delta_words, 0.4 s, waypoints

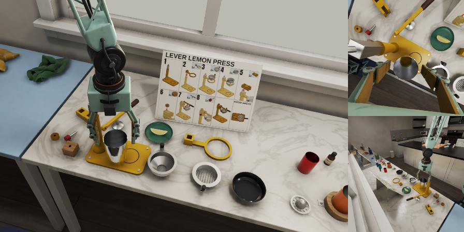R -145 740 611, 0 100 0, 99 0 11, 110. Base. Camera 879, 6 71 70, 100 -8 0

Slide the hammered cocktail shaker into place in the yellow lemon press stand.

R down 10 tipaway 0 B500500500
